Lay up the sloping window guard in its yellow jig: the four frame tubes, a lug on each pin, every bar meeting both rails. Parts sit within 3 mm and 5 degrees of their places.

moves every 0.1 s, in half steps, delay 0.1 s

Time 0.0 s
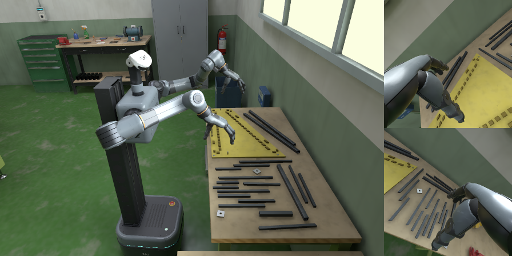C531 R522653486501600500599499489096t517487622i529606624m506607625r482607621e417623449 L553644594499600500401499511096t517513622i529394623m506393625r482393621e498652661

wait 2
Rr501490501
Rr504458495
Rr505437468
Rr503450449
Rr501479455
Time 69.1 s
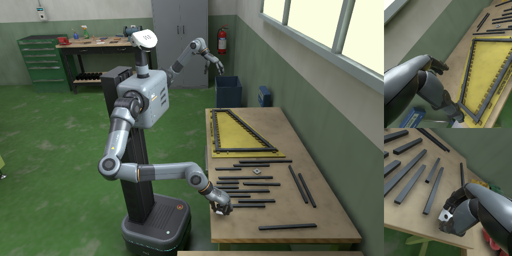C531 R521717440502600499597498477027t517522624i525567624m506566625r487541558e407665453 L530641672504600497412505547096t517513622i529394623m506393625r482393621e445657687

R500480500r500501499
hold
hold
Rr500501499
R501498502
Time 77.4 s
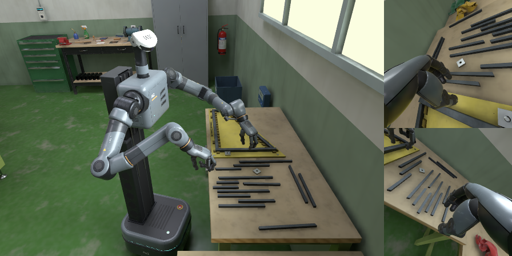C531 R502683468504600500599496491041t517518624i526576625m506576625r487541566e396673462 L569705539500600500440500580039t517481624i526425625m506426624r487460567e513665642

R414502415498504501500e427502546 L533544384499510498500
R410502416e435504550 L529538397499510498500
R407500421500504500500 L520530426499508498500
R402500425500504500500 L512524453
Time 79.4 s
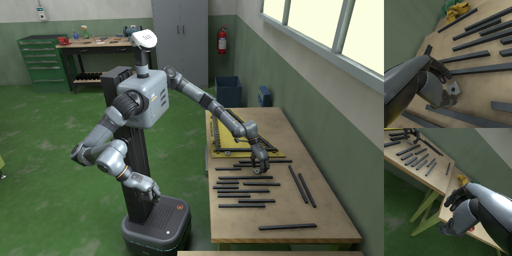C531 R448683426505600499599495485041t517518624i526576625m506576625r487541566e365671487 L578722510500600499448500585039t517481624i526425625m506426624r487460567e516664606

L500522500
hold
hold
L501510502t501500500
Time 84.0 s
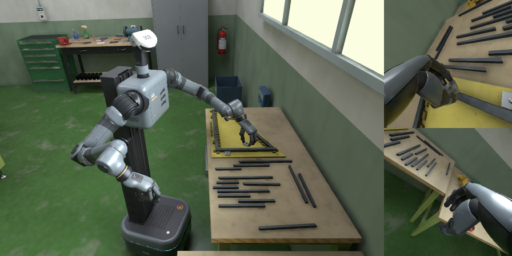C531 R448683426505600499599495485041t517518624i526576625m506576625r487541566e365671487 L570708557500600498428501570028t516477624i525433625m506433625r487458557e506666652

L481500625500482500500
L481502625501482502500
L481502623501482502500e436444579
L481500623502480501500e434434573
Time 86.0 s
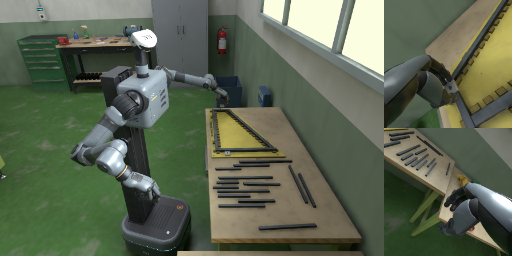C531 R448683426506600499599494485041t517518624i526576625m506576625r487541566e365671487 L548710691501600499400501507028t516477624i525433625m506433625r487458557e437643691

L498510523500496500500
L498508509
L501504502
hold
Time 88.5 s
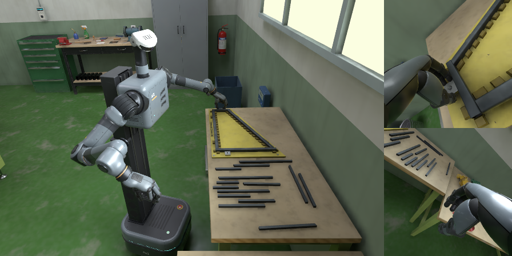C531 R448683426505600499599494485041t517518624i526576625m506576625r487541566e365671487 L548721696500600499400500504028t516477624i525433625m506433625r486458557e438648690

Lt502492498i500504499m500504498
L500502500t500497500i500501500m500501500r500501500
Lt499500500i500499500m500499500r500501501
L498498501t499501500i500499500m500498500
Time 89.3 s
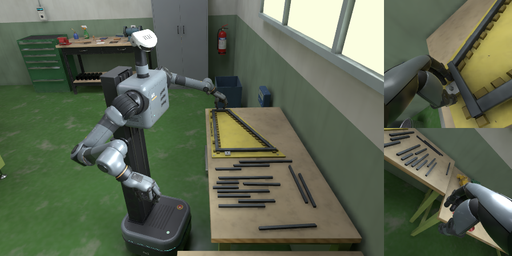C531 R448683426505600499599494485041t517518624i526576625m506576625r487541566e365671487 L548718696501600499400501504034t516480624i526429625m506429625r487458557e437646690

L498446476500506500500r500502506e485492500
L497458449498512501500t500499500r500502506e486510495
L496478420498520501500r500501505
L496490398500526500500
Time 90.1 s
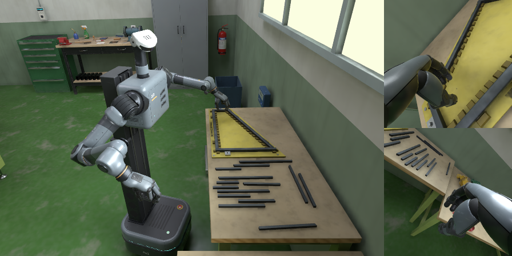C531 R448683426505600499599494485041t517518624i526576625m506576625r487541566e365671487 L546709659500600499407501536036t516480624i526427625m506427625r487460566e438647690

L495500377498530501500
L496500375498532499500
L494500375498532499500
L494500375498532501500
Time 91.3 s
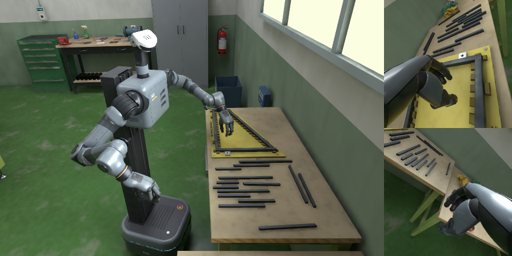C531 R448683426505600499599495485041t517518624i526576625m506576625r487541566e365671487 L542709578500600497453503588036t516480624i526427625m506427625r487460567e484662677

L495500373498532501500
L494500375498530501500
L493498373496530499500
L493498373496532499500
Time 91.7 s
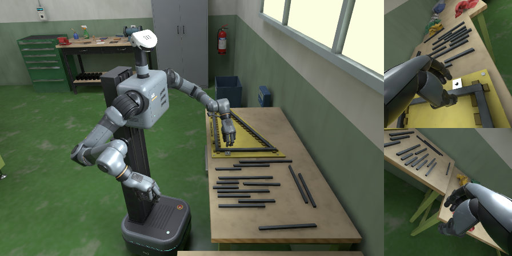C531 R448683426505600499599495485041t517518624i526576625m506576625r487541566e365671487 L541709554499600496472503596036t516480624i526427625m506427625r487460567e496669662

L494500375498532499500
L494508384498530499500
L495516394498526499500
L496524420498520499500
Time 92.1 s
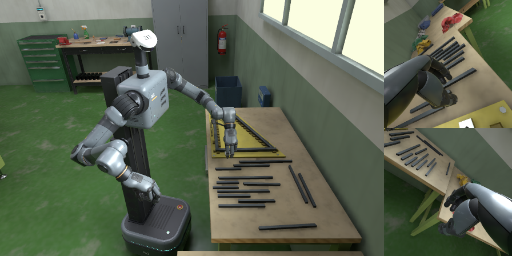C531 R448683426505600499599495485041t517518624i526576625m506576625r487541566e365671487 L540711525499600495498505600036t516480624i526427625m506427625r487460567e511671635

L497528449498512499500
L500528475
L500520492
L500512500
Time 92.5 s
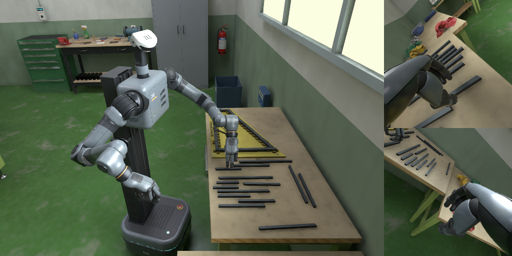C531 R448683426505600499599494485041t517518624i526576625m506576625r487541566e365671487 L539716518499600495503505600036t516480624i526427625m506427625r487460567e511672628

hold
hold
hold
L499508498500502500500t500494500i499506500m500505500
L499518496
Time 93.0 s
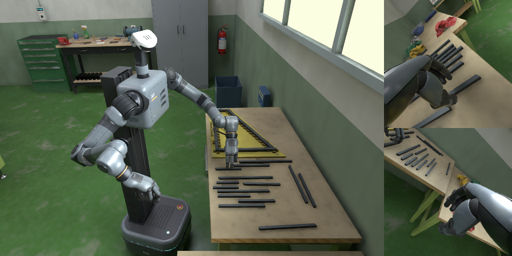C531 R448683426505600499599494485041t517518624i526576625m506576625r487541566e365671487 L539717518499600494503506600036t516480624i526427625m506427625r487460567e511673628

L499524496t500494500i499506500m500505500
L500526500t500499500i500501500m500501500
L500524500t501495499i500503499m500502499r500500499
L498520501498500501500t500498500i500502500m500502500r500499500
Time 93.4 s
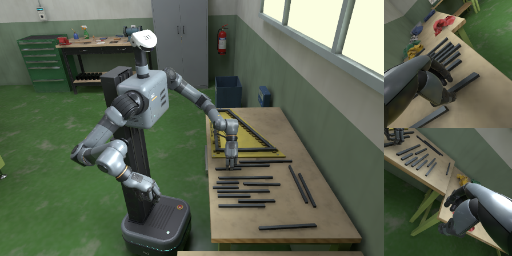C531 R448683426505600499599494485041t517518624i526576625m506576625r487541566e365671487 L539722517499600495504505600024t517474624i525433625m506433625r487460567e510674627

L501512502t500498500i500502500
Lt500495499i500503500m500503500r500500499
L500506500t501491497i500505498m500505498r500500497
Lt500501500i500499500m500501500r500500501
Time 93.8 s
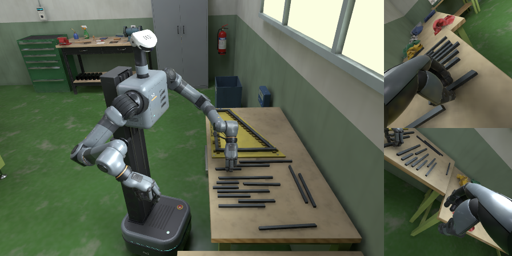C531 R447683426506600499599494485041t517518624i526576625m506576625r487541566e365671487 L539724518499600494504506600016t517469623i525437625m506436624r487459566e510674627

Lt500501501i500501501m500501501r500500502
L500500500t500505502i500502501m500503501
Li500505500m500505500
Li499506500m500505500
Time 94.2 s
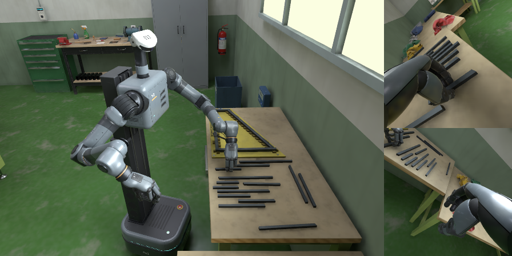C531 R447683426506600499599494485041t517518624i526576625m506576625r487541566e365671487 L539724517499600494504506600012t517468623i525439625m506439625r487459567e510674627

Li499506500m500505500
Lt500501500i500501499m500501499
Lt501486496i500506497m500505497r500500498
Lt503472489i499512494m500511494r500500497
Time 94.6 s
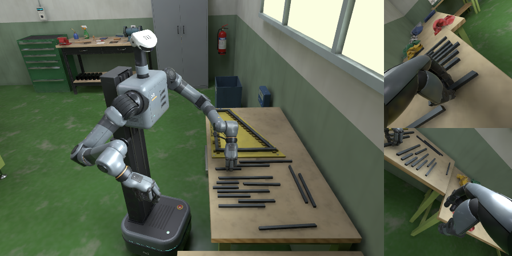C531 R447683426506600499599494485041t517518624i526576625m506576625r487541566e365671487 L539724517499600494504506600010t517469623i524443625m506443624r487459567e510674627

L500502500t504463482i499518492m500516491r500500497
Lt505466483r500500497
Li498519492m500517491r500500497
L500496500r500500497
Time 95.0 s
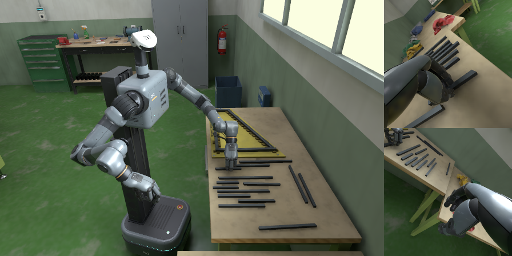C531 R448683426505600499599494485041t517518624i526576625m506576625r487541566e365671487 L539724517499600494504506600006t517465622i524443624m506443624r487459563e509674627

L500490500r500500497
L502478499
L500466500r500499497
L500462500
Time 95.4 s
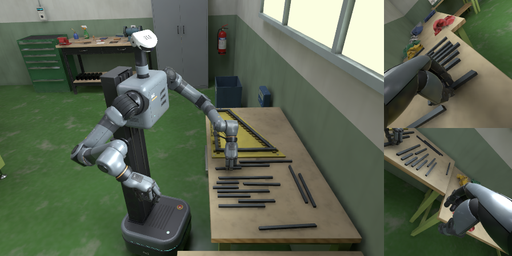C531 R448683426505600499599495485041t517518624i526576625m506576625r487541566e365671487 L539721517499600494504506600005t517465622i524443625m506443624r487459559e510673627

L500468500
L500480500r500499499
hold
hold
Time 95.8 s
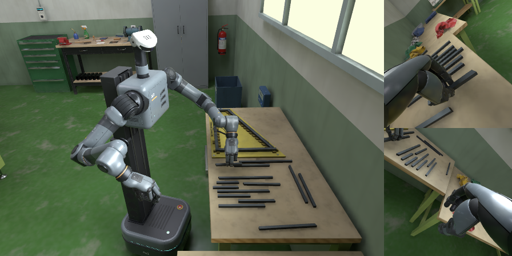C531 R448683426505600499599494485041t517518624i526576625m506576625r487541566e365671487 L539716517499600494504506600005t517465622i524443625m506443624r487458557e511672627

hold
L500490506500496500500
L500480516500490500500
L503474545500474500500
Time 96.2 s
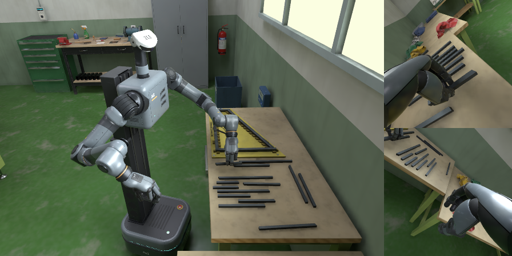C531 R448683426505600499599495485041t517518624i526576625m506576625r487541566e365671487 L539713519499600494501506600005t517465622i524443625m506443624r486458557e511672629

L507472573500454500500
L508478601499438498500e440528586
L509486622499426498500
L512494631500418500500
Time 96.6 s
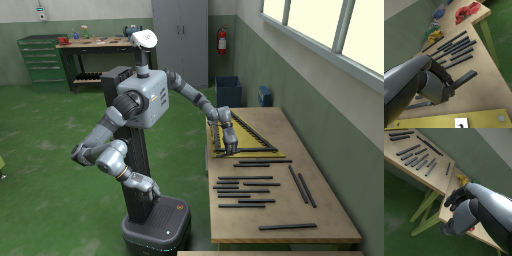C531 R448683426505600499599495485041t517518624i526576625m506576625r487541566e365671487 L541709536502600494465507594005t517465622i524443625m506443624r486458557e504676642

L512498631500416500500
L511500629499416498500
L512502631499414498500
L512500631499416498500
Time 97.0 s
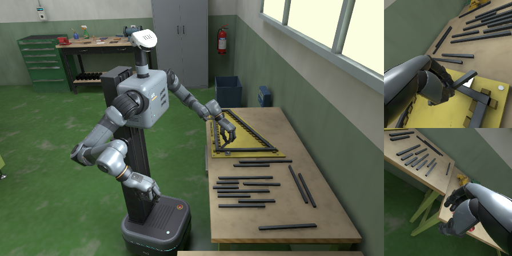C531 R448683426505600499599494485041t517518624i526576625m506576625r487541566e365671487 L544708567506600495413508548005t517465622i524443625m506443624r486458557e479682660

L512500633500416500500
L512500631500416500500
L514502633500414500500
L514502633500414500500e459514494
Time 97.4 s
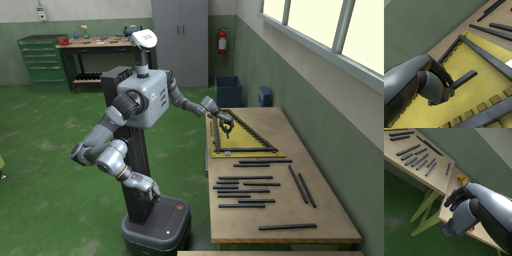C531 R448683426505600499599494485041t517518624i526576625m506576625r487541566e365671487 L546708592508600498400508496005t517465622i524443625m506443624r486458557e467684663

L512502633500414500500e471512491
L512500631500416500500e481516482
L512500633500416500500e491518475
L512502631500416500500e503518472
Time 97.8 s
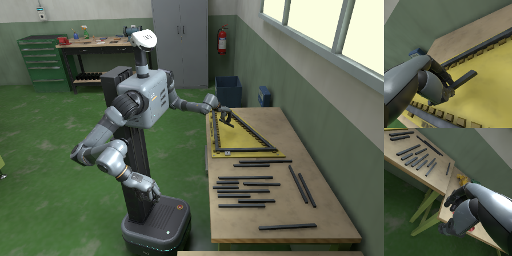C531 R448683426505600499599494485041t517518624i526576625m506576625r487541566e365671487 L550708625509600502428508431005t517465622i524443625m506443624r486458557e459688660

L513502629498416501500e515514471
L512506623498420501500e526512472
L511510611498428501500e531508475
L508514585498446501500e526506483
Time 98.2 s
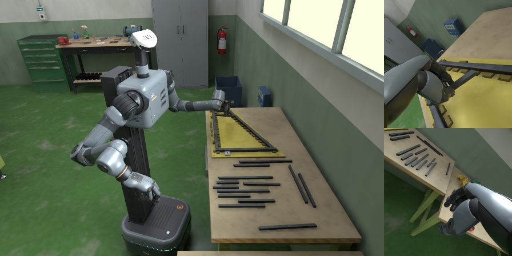C531 R448683426505600499599494485041t517518624i526576625m506576625r487541566e365671487 L552709651507600504478506403005t517465622i524443625m506443624r486458557e463691654

L506516554500464500500
L503514526501480502500t505467484i498520490
L500510508
hold
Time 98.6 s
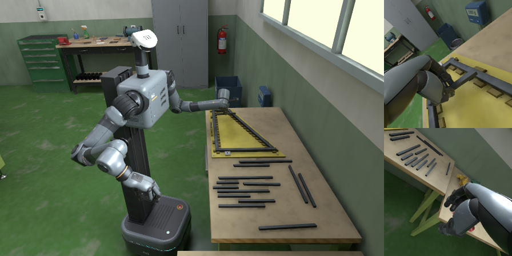C531 R448683426505600499599494485041t517518624i526576625m506576625r487541566e365671487 L553712659505600505495505400005t517465622i524443625m506443624r486458557e465692653

hold
hold
L498512501501500498500
L498522501501502496500
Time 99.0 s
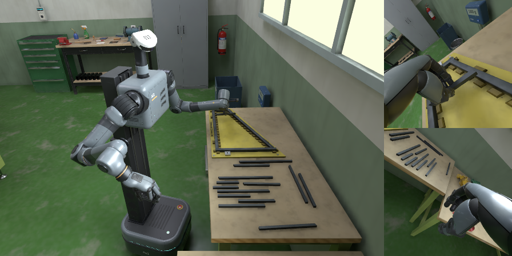C531 R448683426505600499599494485041t517518624i526576625m506576625r487541566e365671487 L553713659506600505495506400005t517465622i524443624m506443624r486458557e465692652

L494520502
L492512500500500500500
L496508501502500506500
L501508502500500508500
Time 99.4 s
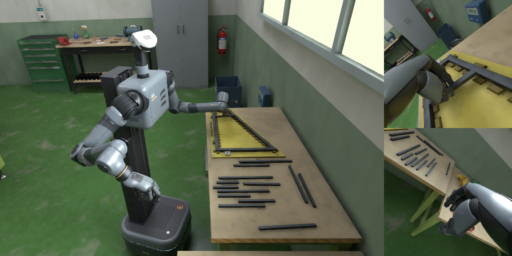C531 R448683426505600499599494485041t517518624i526576625m506576625r487541566e365671487 L552717659505600506494506400005t517465622i524443624m506443624r486458557e463692652

L502508506500500506500
L501508510499500504500
L500508508
L501510504501500502500
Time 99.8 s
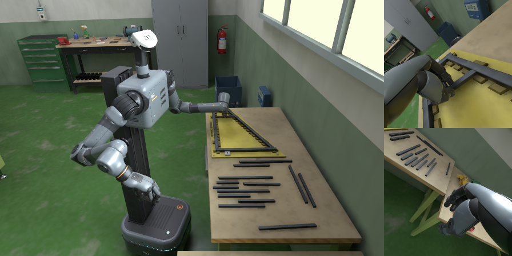C531 R448683426505600499599495485041t517518624i526576625m506576625r487541566e365671487 L552719661502600506494506400005t517465622i524443624m506443624r486458557e463692652

L501510502
L500508500
hold
hold
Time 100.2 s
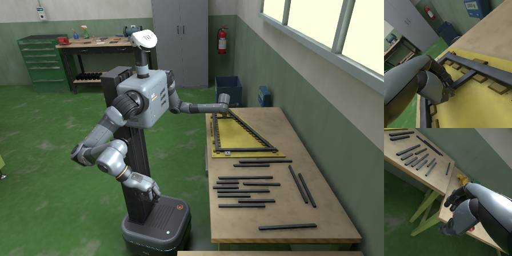C531 R448683426505600499599495485041t517518624i526576625m506576625r487541566e365671487 L552721661501600506494506400005t517465622i524443624m506443624r486458557e463692652

hold
L500500500t503482494i499510496m500508496
L500502500t500501500i500501500m500501500
L500500500i500499500m500499500
L500496500t500501500i500498500m500498500
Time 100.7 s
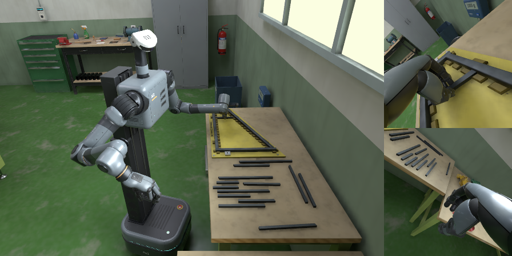C531 R448683426505600499599494485041t517518624i526576625m506576625r487541566e365671487 L552721661501600506494506400008t517467623i524442625m506443624r486458557e463692652

L500482500t500501500i500498500m500498500
L499466498t500502500i500498500m500498500
L499452490500504500500i500497500m500497500r500500501e511492510
L498448476500512500500t500501500i500497500m500497500r500501505e507496502
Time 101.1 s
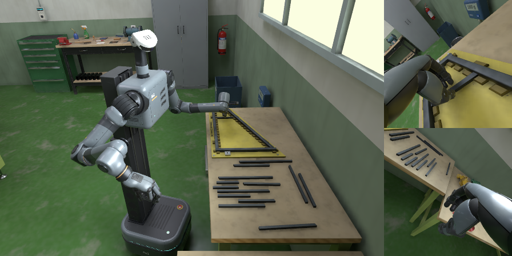C531 R448683426505600499599495485041t517518624i526576625m506576625r487541566e365671487 L552716660501600506493506400013t517469623i525440625m506440624r486458557e465691653

L494460448500528500500r500501505e495502495
L491478418501544502500r500501505e483504498
L487490396501556502500t500500501r500501505e479500508
L487498379500564500500r500501504e480498511
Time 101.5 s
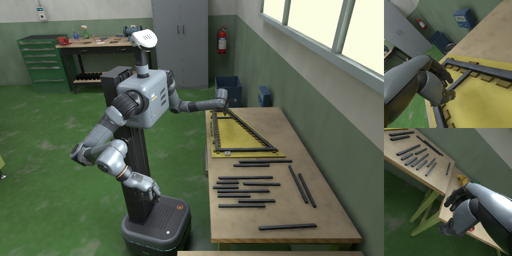C531 R448683426505600499599495485041t517518624i526576625m506576625r487541566e365671487 L551709647502600506469506405016t517470623i525437625m506437624r487459563e462692653

L485500374500566500500e486498510
L485502372500568500500r500500501e496496509
L487500371498570501500e506494509
L489500371498568501500e516494504
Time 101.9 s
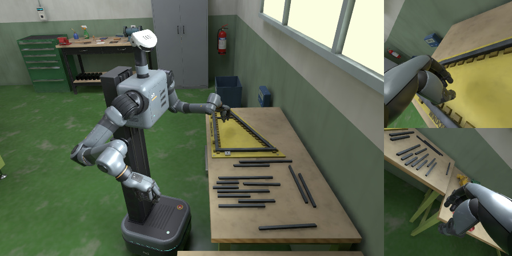C531 R448683426505600499599495485041t517518624i526576625m506576625r487541566e365671487 L547709619505600505427507432016t517470624i525437625m506437624r487460566e461691655

L489500371498568501500e525494500
L487502371498568501500e530496496
L487500373498568501500e537498492
L487500373498568501500e544496486
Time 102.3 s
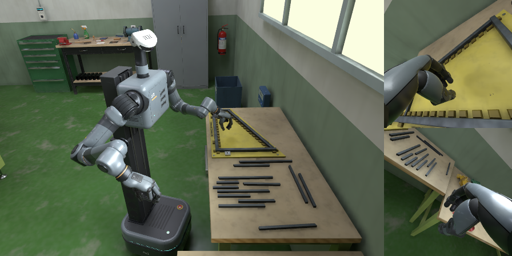C531 R448683426505600499599494485041t517518624i526576625m506576625r487541566e365671487 L545709591506600502403506477016t517470624i525437625m506437624r487460566e468690654

L489500371498570501500
L488500369498570501500
L488500369498570501500
L489500371498568501500
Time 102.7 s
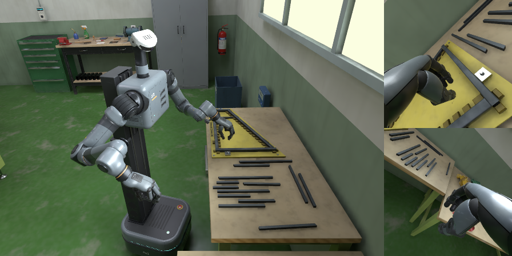C531 R448683426505600499599494485041t517518624i526576625m506576625r487541566e365671487 L542709563506600499404506528016t517470624i525437625m506437624r487460566e480689648

L489500371499568502500
L489500371499568502500e571480446
L489500371498568501500e573474439
L489498373496568501500
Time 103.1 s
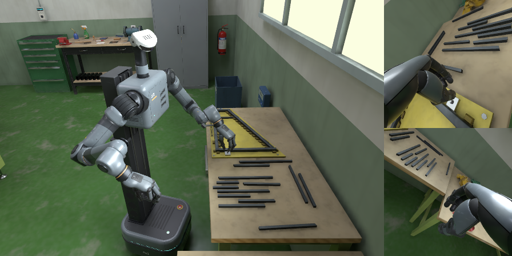C531 R448683426505600499599494485041t517518624i526576625m506576625r487541566e365671487 L539709535504600497430505572016t517470624i525437625m506437624r487460566e495685635

L489498371496568501500
L489498371498568501500
L490506376498564501500
L492514390496558501500
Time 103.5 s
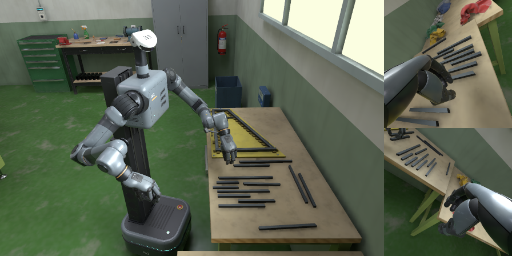C531 R448683426505600499599494485041t517518624i526576625m506576625r487541566e365671487 L536709508501600496474505597016t517470624i525437625m506437624r487460566e508676616

L493522417496544501500
L496526445498528501500
L499524473498514501500
L502520491
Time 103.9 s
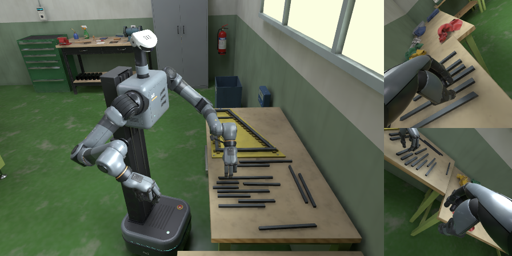C531 R448683426505600499599495485041t517518624i526576625m506576625r487541566e365671487 L534714492499600495503505600016t517470624i525437625m506437624r487460566e511671603

L502512499
hold
hold
L500508500
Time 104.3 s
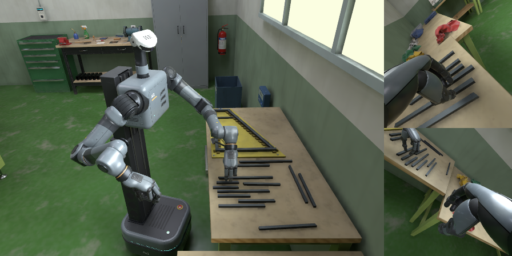C531 R448683426505600499599494485041t517518624i526576625m506576625r487541566e365671487 L535717491499600494504506600016t517470624i525437625m506437624r487460566e511671603

L500518500
L500524500
L500526500
L500524500
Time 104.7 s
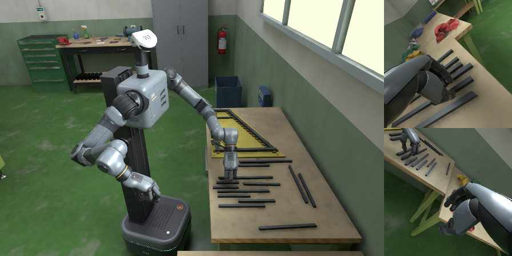C531 R448683426505600499599494485041t517518624i526576625m506576625r487541566e365671487 L535721491499600494504506600016t517470624i525437625m506437624r487460566e509672602

L500520500
L500512500
hold
hold
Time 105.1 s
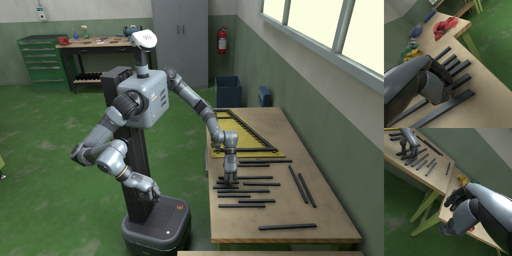C531 R447683426506600499599494485041t517518624i526576625m506576625r487541566e365671487 L535723491499600494504506600016t517469624i525437625m506437624r487460566e509673602

hold
L501504502t500494500i499505500m500505500
hold
Lt500494500i499506500m500505500
L500504500t500497499i500502499m500501499
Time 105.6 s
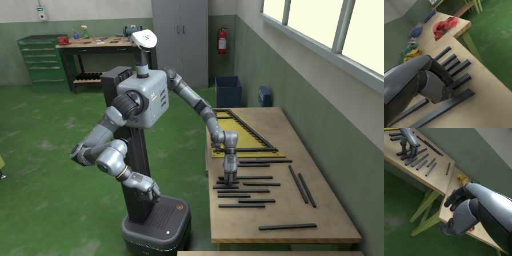C531 R447683426506600499599494485041t517518624i526576625m506576625r487541566e365671487 L534723491499600494504506600009t516467625i525441625m506441625r487460566e509673602

Lt502484494i499508497m500506497r500500499
Lt504470487i499514494m500513493r500500497
Lt506462481i498519492m500517491
L500500500r500500497
L500496500i498519491m500517491r500500497
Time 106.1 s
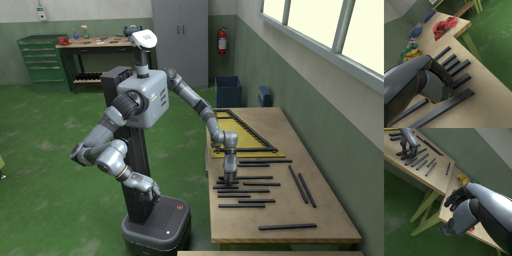C531 R448683426505600499599494485041t517518624i526576625m506576625r487541566e365671487 L534724491499600494504506600006t516464623i524442625m506442624r487460564e509673602

L500490500r500500497
L500478500r500500497
L500468500
L500464500r500499497
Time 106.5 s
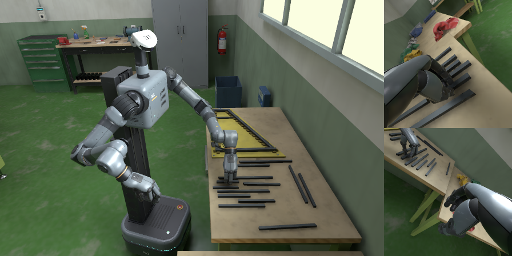C531 R448683426505600499599495485041t517518624i526576625m506576625r487541566e365671487 L534721491499600494504506600006t516464623i524442624m506442624r487459560e510672603

L500466500
L500480500
Lr500499499
hold
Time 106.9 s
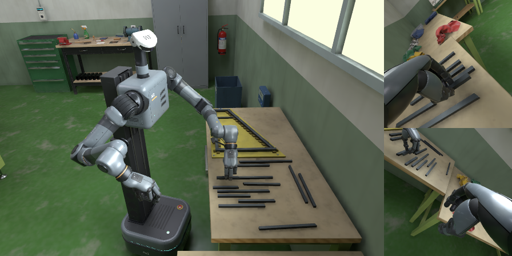C531 R448683426505600499599494485041t517518624i526576625m506576625r487541566e365671487 L535715491499600494504506600006t516464623i525442624m506442624r487458557e511671603

hold
L500490506
L501482518
L503474545
